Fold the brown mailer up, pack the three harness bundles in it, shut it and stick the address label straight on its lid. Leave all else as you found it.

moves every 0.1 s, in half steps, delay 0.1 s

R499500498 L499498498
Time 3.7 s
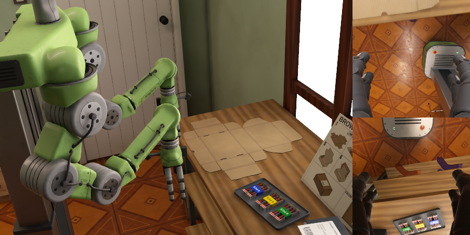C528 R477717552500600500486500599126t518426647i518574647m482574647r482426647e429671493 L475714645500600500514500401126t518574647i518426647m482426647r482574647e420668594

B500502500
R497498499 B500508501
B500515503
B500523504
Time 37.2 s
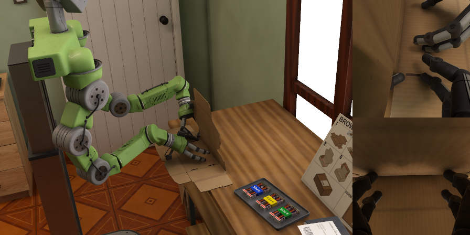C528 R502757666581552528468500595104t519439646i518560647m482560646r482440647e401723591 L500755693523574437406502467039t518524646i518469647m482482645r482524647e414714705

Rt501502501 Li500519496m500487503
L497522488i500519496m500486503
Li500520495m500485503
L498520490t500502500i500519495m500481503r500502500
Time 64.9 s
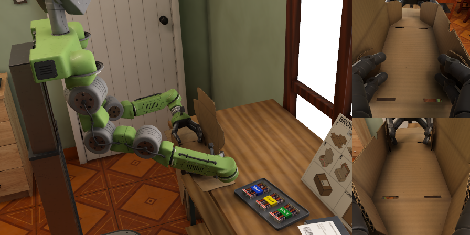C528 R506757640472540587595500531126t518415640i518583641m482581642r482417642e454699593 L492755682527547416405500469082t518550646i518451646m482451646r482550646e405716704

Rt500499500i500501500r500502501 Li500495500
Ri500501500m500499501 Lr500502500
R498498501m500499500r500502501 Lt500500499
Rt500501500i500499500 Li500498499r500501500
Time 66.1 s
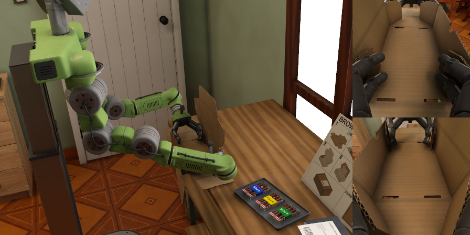C528 R505757645473541587596500529126t518417640i518580642m482580643r482419642e450701595 L492754688526547416404500470082t518550646i518452647m482451646r482549647e408715707

R492500526t500499500i500499501m500498501r500504502 L499500527500502500500r500501500
R493500519500502500500i500500501r500503501 L498500519500502500500t500499501i500500499m500502501r500499500
R496500511i500499500m500499500r500501500 L493496528t500495500i500504500m500506500r500495500
Rm500499500r500501500e487528501 L486492546t500501500i500497500m500498500r500503500
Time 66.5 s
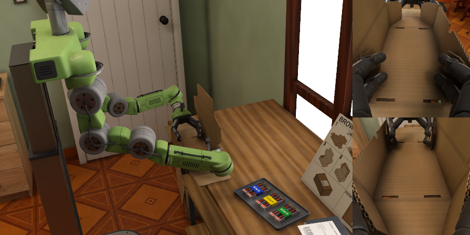C528 R504757650475541588596500527126t518415640i518582641m482581643r482418642e448702597 L492754693524547415404500473080t518549647i518453646m482452647r482547647e410714709

Rt500500499i500499500m500501500r500499500 L479486569t500509500i500489500m500491500r500510500
Rt500499499i500501499m500502499r500498499 L474484587t500518500i500480499m500484500r500516500
Rt500498498i500502498m500502498r500498498 L469488585506508493500t500518499i500479499m500487500r500513500
Rt500498498m500502498r500498498 L467494571513516485500t500511499i500488499m500492500
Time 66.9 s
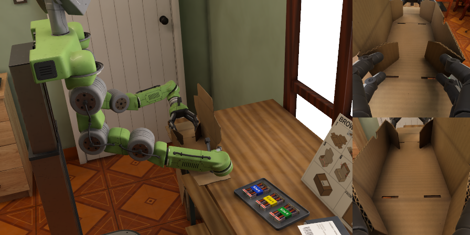C528 R504757650475541588596500527126t518414639i518583640m482582642r482416641e447704597 L487752709524547415404501473103t518559647i518440647m482443647r482558647e411710717

R497498499t500498499i500502499 L467500553518520481500t500502500i500499500
L471504538519524478500t500497501i500504501
L472504530519524478500
L472506530519524478500t500498500i500502500
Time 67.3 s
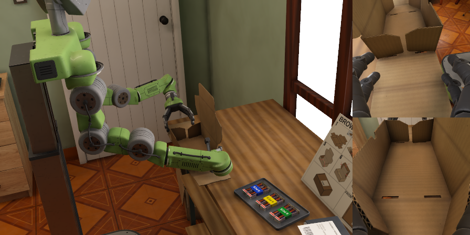C528 R504757650475541588596500527126t518411637i518585639m482584640r482414639e447704597 L481753720519554418402518489113t518564647i518435647m482437647r482562647e412708720

Ri500499500 L472506530518524476500
Rt500501500e498514501 L472506530518524476500e496490506
L472506530519522478500e494488505
Ri500499500 L471506529519522478500e493492503
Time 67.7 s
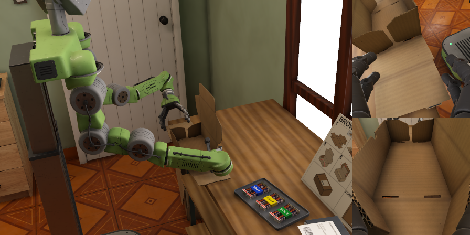C528 R504757650475541588596500527126t518411637i518585638m482584640r482414639e447706597 L475754727515561423407535509110t518563647i518437646m482437647r482562647e410707722

Rt500501501i500499501 L471506529519524478500e493496503
Ri500502499m500499500r500502501 L470506531519524478500e490496502
Rt500504503i500497502m500493503r500508504 L470506531519522478500e489498501
Rt500504502 L471508529519522478500e488500499
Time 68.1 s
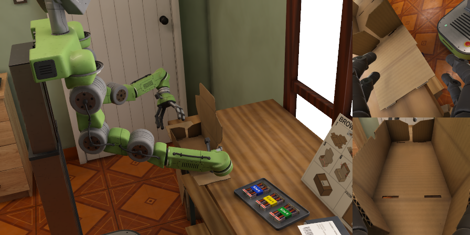C528 R504757650475541588596500527126t518412637i518586638m482583640r482415640e447705597 L469756734514569429417547530110t518563647i518437646m482437647r482562647e408706722

Rt500504502i500495503m500494503r500507503e500508500 L471508529519524478500e488502499
Rt500504502i500495503m500494503r500506503 L472506530518524476500e486504498
Rt500501501i500499501m500497502r500503502 L472506530518522476500e486506498
Ri500501500m500499501r500501501 L472506530519522478500e485504496
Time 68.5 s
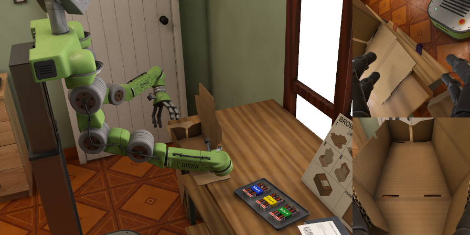C528 R504757650475541588596500527126t519415639i518583640m482581641r482419642e447706597 L463758741515576436433555550110t518563647i518437646m482437647r482562647e404707721

Rt500499499i500503499r500499500 L470506530519522478500e484506494
Rt500499499i500503499m500501500 L470506530519524478500e484506494
Rt500499499i500502499r500499499 L471512529519524478500e484510494
Rt500499500i500502499m500501499r500499499e500500500 L474520530518522476500e484518494
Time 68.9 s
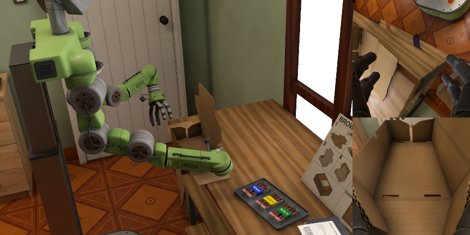C528 R504757650475541588596500527126t519413638i518586639m482582641r482418642e447706597 L457760748518581444452557567110t518563647i518437646m482437647r482562647e401708720

Rt500499500 L481546522513518481500
Rm500501499 L490572511508512488500
Rr500499500 L497574503
L502560499
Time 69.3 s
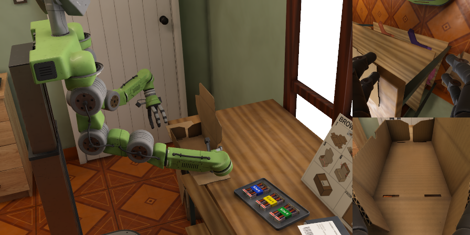C528 R504757650475541588596500527126t519411637i518588638m482583641r482417641e447706597 L454772752521583448467556576110t518563647i518437646m482437647r482562647e399716720

Rm500501500 L501534497
hold
Rr500500499 L499498498
hold
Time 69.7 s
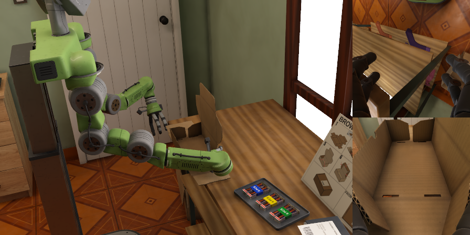C528 R504757650475541588596500527126t519411637i518588638m482584640r482416641e447706597 L454778752522583448467556576110t518563647i518437646m482437647r482562647e399718720

hold
Rr500499500 L507506490497502499500
L512510479
L514502469497502499500
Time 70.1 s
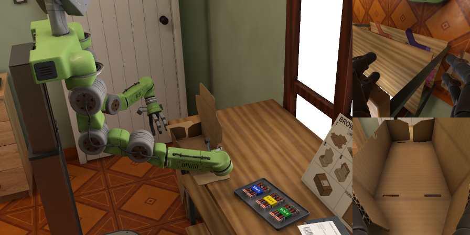C528 R504757650475541588596500527126t519411637i518588638m482584640r482415640e447706597 L456779751521582447468557576110t518563647i518437646m482437647r482562647e400718720

Ri500500499 L512486464t500498500i500503500m500502500r500498500
L508458470497498499500t500494501i500511502m500509501r500491501
L504432480496496500500t500486502i500523502m500521502r500479502
L513416485494498501500t500477501i500534500m500533500r500467500
